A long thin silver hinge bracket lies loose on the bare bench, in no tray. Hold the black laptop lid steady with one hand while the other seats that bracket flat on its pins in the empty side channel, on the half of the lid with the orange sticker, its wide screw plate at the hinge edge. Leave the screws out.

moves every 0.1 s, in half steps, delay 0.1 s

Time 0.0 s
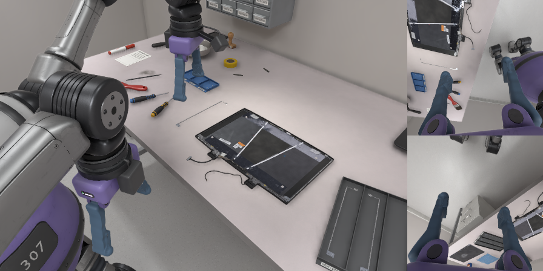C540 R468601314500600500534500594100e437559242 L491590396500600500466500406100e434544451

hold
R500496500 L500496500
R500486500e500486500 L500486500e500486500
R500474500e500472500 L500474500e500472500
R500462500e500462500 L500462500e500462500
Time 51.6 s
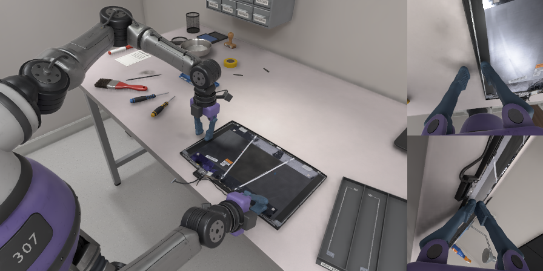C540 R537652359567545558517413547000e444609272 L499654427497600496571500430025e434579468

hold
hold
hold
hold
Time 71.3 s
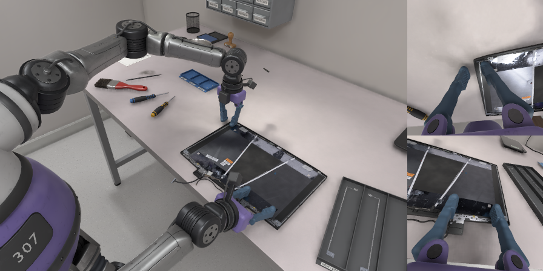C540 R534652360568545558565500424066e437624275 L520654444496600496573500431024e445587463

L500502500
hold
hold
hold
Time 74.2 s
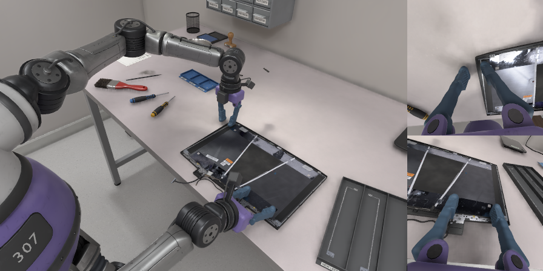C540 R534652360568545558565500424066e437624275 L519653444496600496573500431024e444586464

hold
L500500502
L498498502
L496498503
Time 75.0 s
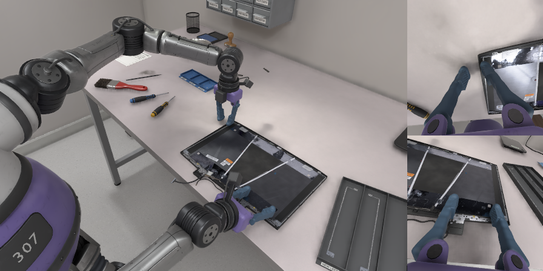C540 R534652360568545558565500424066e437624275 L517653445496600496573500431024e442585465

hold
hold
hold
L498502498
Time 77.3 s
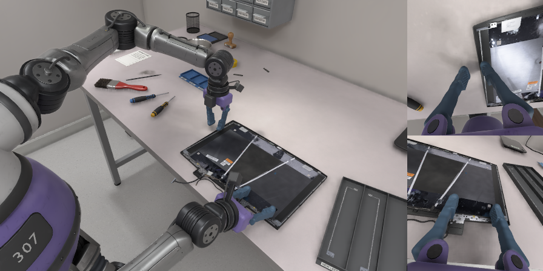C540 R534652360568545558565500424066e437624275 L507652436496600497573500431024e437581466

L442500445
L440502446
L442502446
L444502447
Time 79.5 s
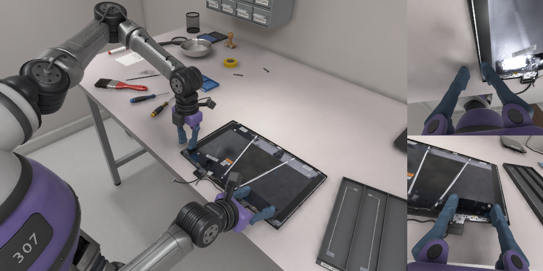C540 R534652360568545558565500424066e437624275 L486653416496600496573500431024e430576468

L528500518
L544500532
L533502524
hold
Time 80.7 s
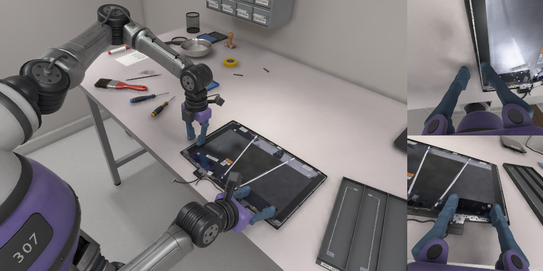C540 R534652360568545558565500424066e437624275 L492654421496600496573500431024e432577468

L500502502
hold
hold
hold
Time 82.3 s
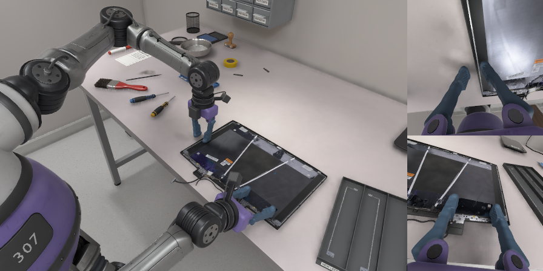C540 R534652360568545558565500424066e437624275 L499653426496600496573500431024e434579467

L564502556
L538502533
L513504512
hold
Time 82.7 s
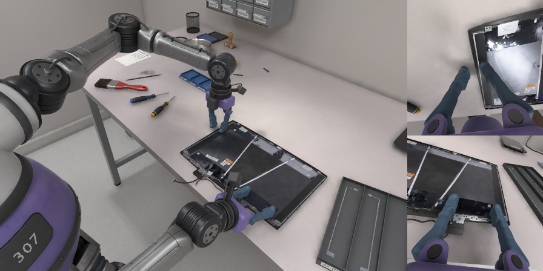C540 R534652360568545558565500424066e437624275 L511654436496600496573500431024e439583466

L500504502
L498502502
L498502504
hold
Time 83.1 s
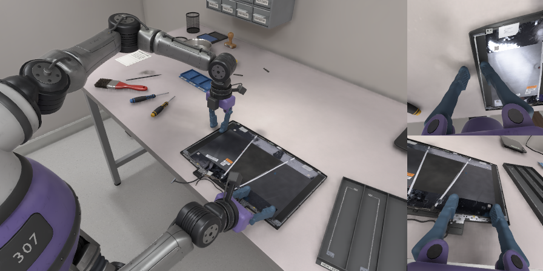C540 R534652360568545558565500424066e437624275 L511654437496600496573500431024e439583466

L500502502
L500502502
hold
hold
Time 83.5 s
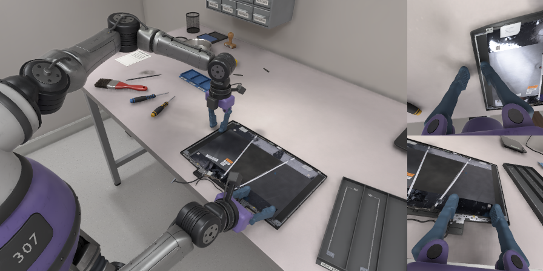C540 R534652360568545558565500424066e437624275 L511654437496600496573500431024e439583466

hold
L502502498
hold
L504500497
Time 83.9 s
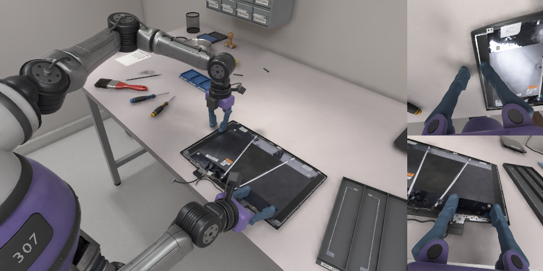C540 R534652360568545558565500424066e437624275 L511654437496600496573500431024e439583466

L508494497
L512488498
L510490497
hold
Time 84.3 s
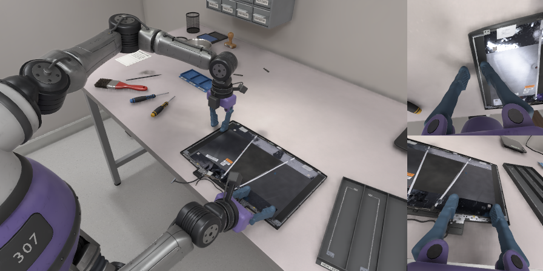C540 R534652360568545558565500424066e437624275 L512653437496600496573500431024e440584466

hold
hold
L515502508500500500516
L528502516
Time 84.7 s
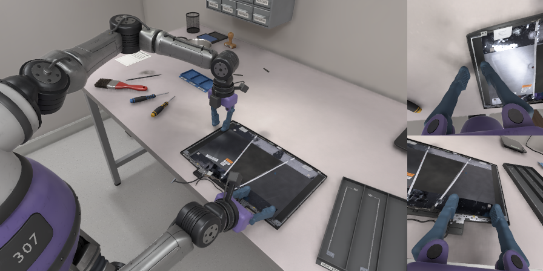C540 R534652360568545558565500424066e437624275 L513652437496600496573500431024e440584465

L534502518
L534500518
L532500518
L530500518
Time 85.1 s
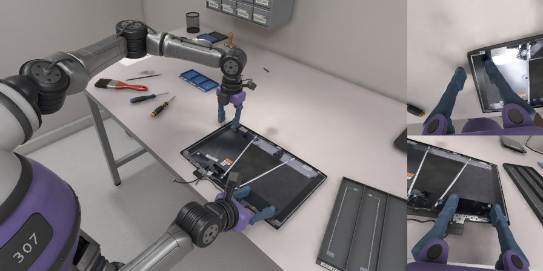C540 R534652360568545558565500424066e437624275 L520652441496600496573500431040e445587463

L519504512
L505508507
L500508502
hold
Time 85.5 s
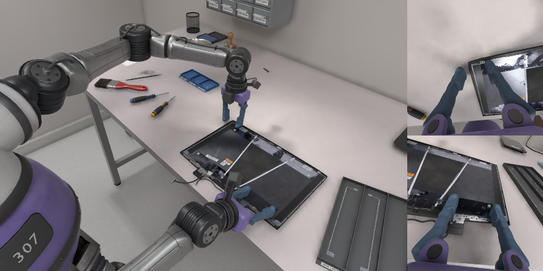C540 R534652360568545558565500424066e437624275 L523653443496600496573500431040e448589462

L500504500
L500504500
hold
hold
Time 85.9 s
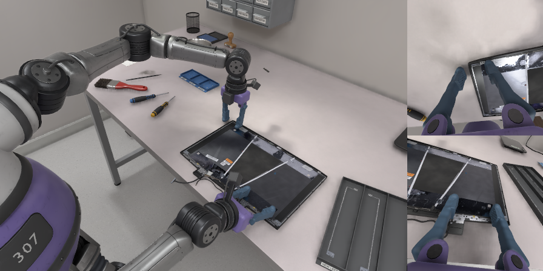C540 R534652360568545558565500424066e437624275 L523653443496600496573500431040e447589462

hold
L500502502
hold
L498500504
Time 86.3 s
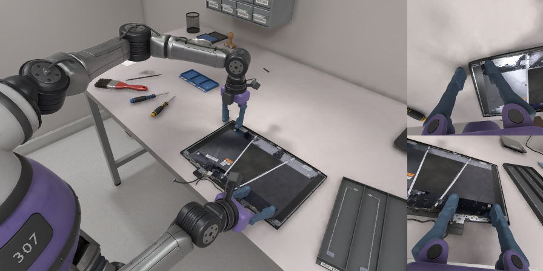C540 R534652360568545558565500424066e437624275 L523654443496600496573500431040e447589462

L498500504
hold
hold
hold
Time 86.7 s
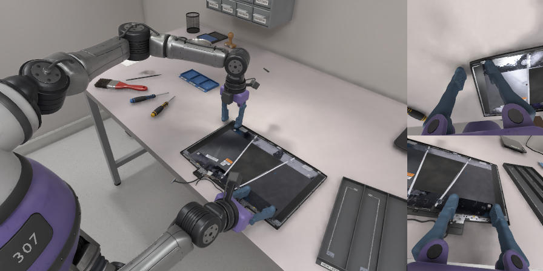C540 R534652360568545558565500424066e437624275 L522653443496600496573500431040e447589462

hold
hold
hold
L502500502
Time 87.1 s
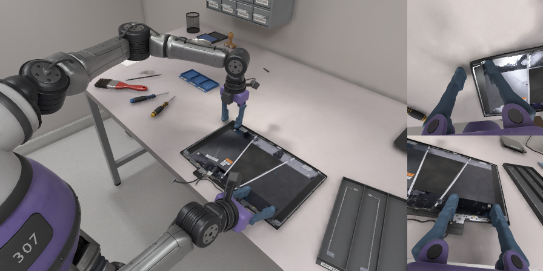C540 R534652360568545558565500424066e437624275 L522653444496600496573500431040e447589462

L501500504
hold
hold
L500502502
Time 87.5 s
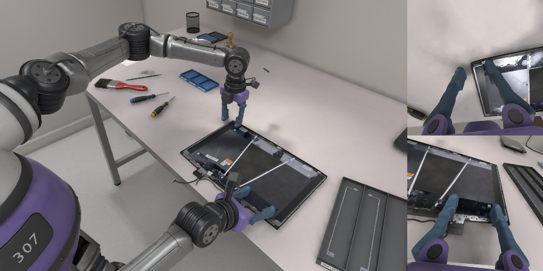C540 R534652360568545558565500424066e437624275 L523653444496600496573500431040e447588462

hold
hold
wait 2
L500500502
L498500504
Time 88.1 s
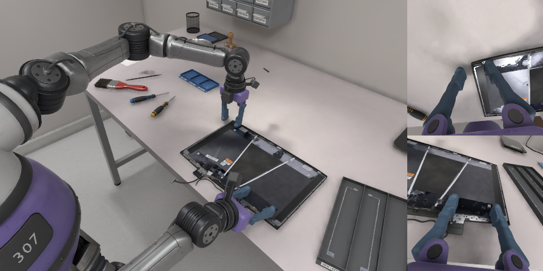C540 R534652360568545558565500424066e437624275 L522653444496600496573500431040e447588462

hold
L500502502
hold
hold
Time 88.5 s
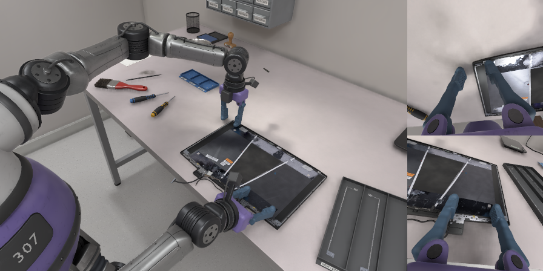C540 R534652360568545558565500424066e437624275 L522653445497600496573500431040e446588463

hold
hold
L500502502
L498502504
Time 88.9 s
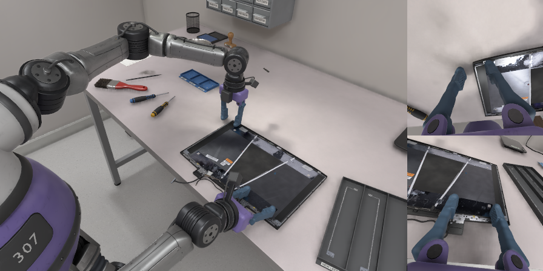C540 R534652360568545558565500424066e437624275 L522653445496600496573500431040e446588463

L498502504
L498502502
hold
L500502502
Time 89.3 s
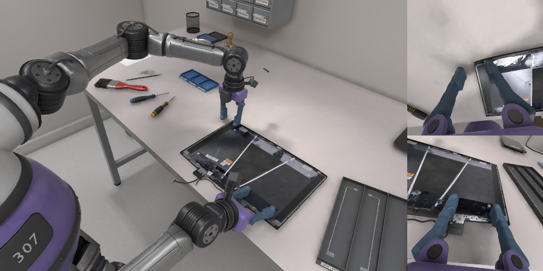C540 R534652360568545558565500424066e437624275 L521653445497600496573500431040e445588463

hold
hold
hold
L502500500
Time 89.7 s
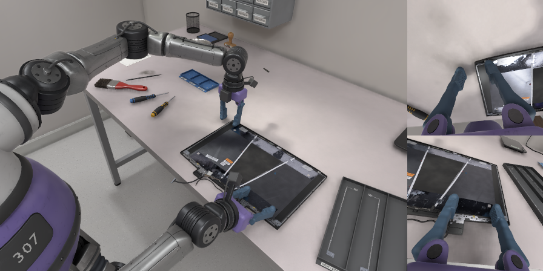C540 R534652360568545558565500424066e437624275 L521653446497600496573500431040e445587463

L500496500
L498490498
L495488493
L484490480
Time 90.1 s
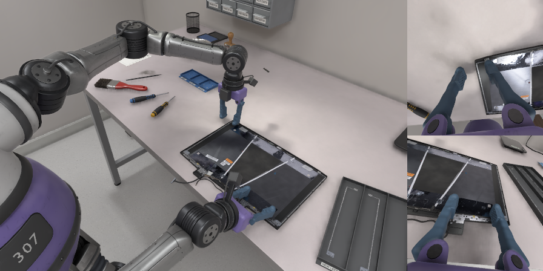C540 R534652360568545558565500424066e437624275 L521651445496600496573500432040e445587463

L474492469
L481496477
hold
hold
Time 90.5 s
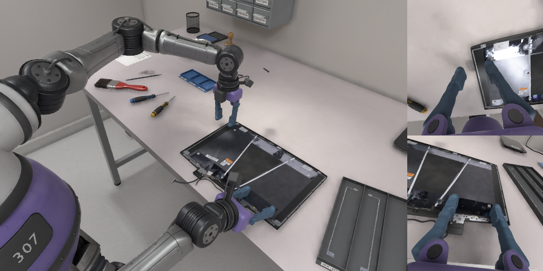C540 R534652360568545558565500424066e437624275 L517650441497600496573500431040e442585465

hold
L500502498
hold
L500502500500500500484
L497502496
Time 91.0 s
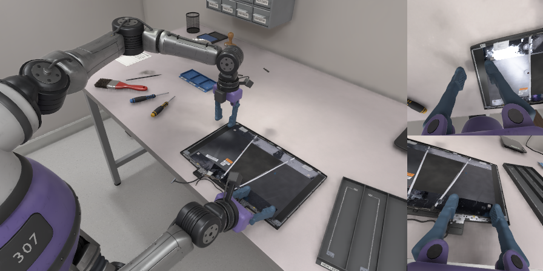C540 R534652360568545558565500424066e437624275 L517650440496600496573500431040e442585465

L488502486502500498500
L475502473507502495500
L464502463507502493500
L455502454507504491500
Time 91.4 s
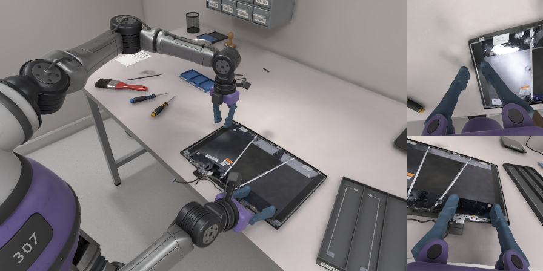C540 R534652360568545558565500424066e437624275 L514650437498600499572500431024e440584465

L450502447509504491500
L447502443509504491500
L447504443509504491500e485496506
L447504443509504491500
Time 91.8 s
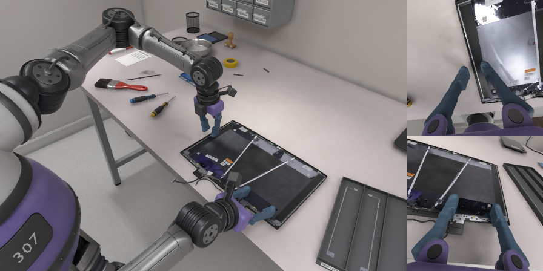C540 R534652360568545558565500424066e437624275 L503650426506600506570500429024e435579467

L449502443509504491500
L454502452509502493500
L462504461507502495500
L479510477502502496500
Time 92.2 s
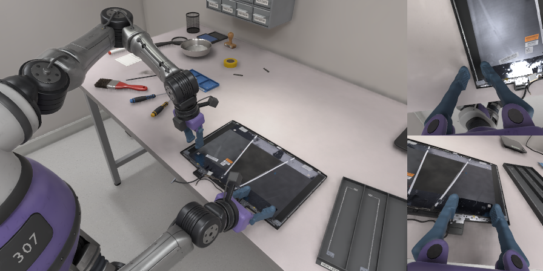C540 R534652360568545558565500424066e437624275 L491651414513598513569500427024e434580467

L491516491
L496514498
L498510500
hold
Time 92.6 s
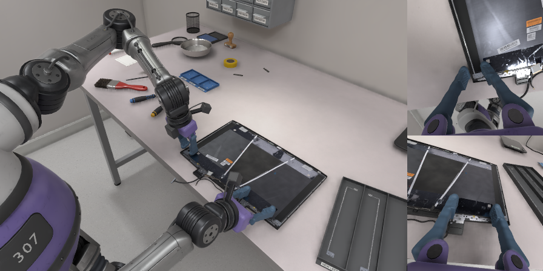C540 R534652360568545558565500424066e437624275 L488653410515598514568500427024e436580467

L500502502
L498502504
L497502506
L497500506
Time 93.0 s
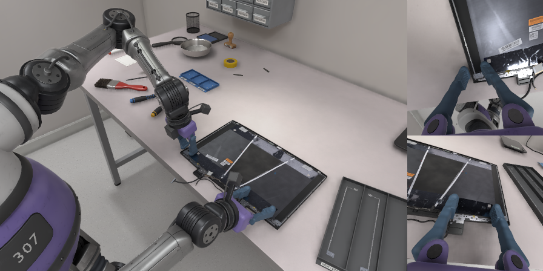C540 R534652360568545558565500424066e437624275 L487654411515598514568500427024e435580467

L498500504
hold
hold
hold
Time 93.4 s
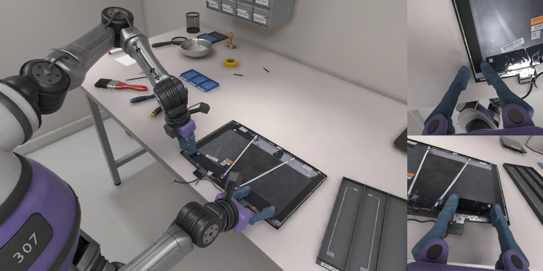C540 R534652360568545558565500424066e437624275 L487654411515598514568500427024e434579467

L500502502
hold
L498502504
L498502504
L498502504
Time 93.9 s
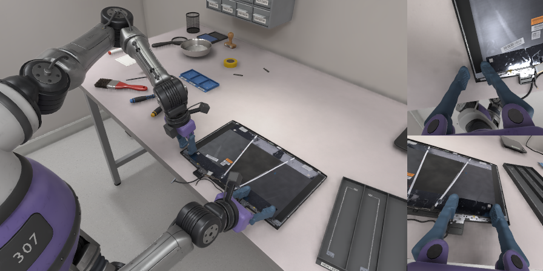C540 R534652360568545558565500424066e437624275 L487654412515598514568499427025e434579468

hold
hold
L502502500
L506500499
L512494503
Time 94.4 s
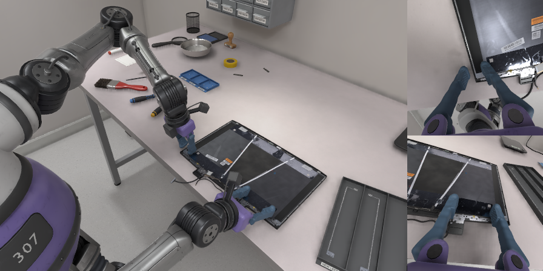C540 R534652361568545558565500424066e437624275 L487654412515598514568500427024e434579468

L517488510
L523490525
L532496538
L537500547
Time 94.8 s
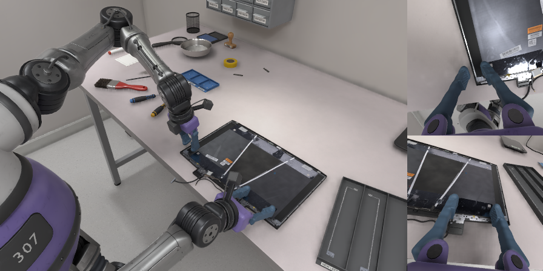C540 R534652361568545558565500424066e437624275 L490652414515598514568500427024e433579468

L538502549
L537502547
L533502542
L523502529
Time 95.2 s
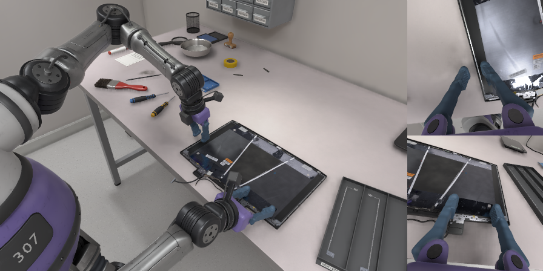C540 R534652361568545558565500424066e437624275 L498652425515598514568500427024e431577468

L510506513
L503510504
L502510502
L500506502
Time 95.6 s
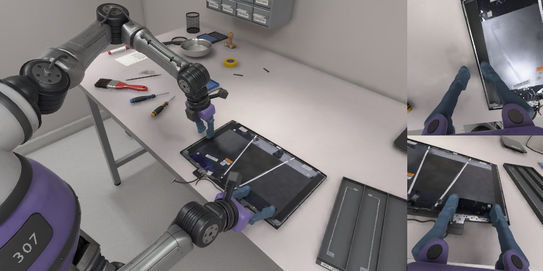C540 R534652361568545558565500424066e437624275 L501653429515598514568500427024e431577468

hold
L498502502
hold
L500500502
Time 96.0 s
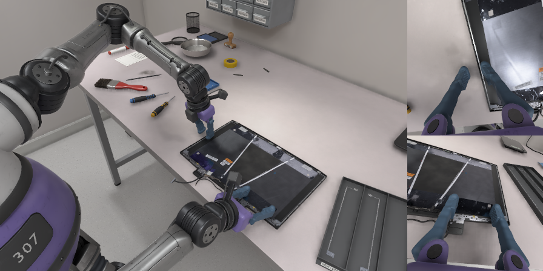C540 R534652361568545558565500424066e437624275 L501654429515598514568500427024e431577468

L500500504
hold
hold
L500504500
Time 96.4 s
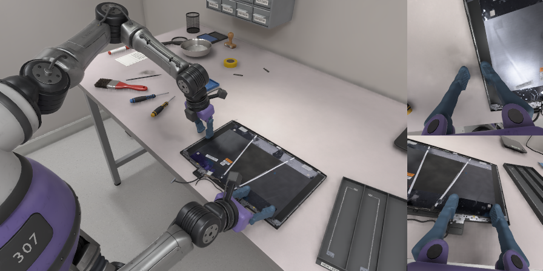C540 R534652361568545558565500424066e437624275 L500653430515598514568500427024e431576468

hold
hold
hold
L502504498
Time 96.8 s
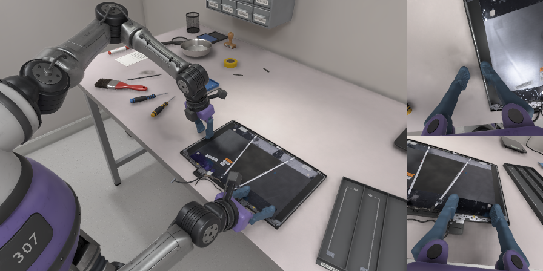C540 R534652361568545558565500424066e437624275 L500653430515598514568500427024e431576468

hold
L502502498
hold
L502502498
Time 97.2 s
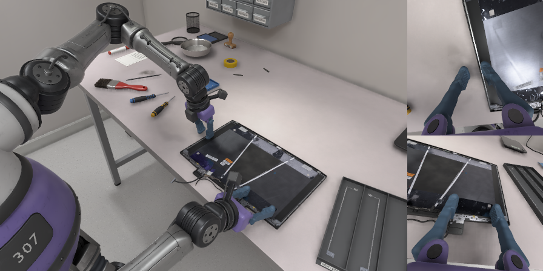C540 R534652361568545558565500424066e437624275 L500654429515598514568500427024e431577468

hold
L502500498
L504496499
L504490497
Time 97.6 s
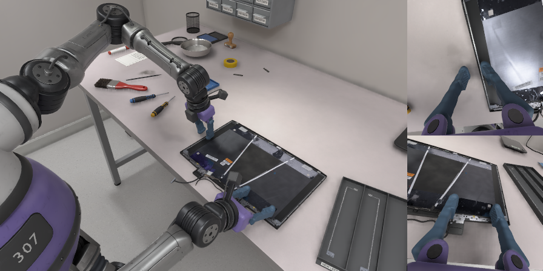C540 R534652361568545558565500424066e437624275 L501654429515598514568500427024e431577468

hold
hold
hold
L497500494
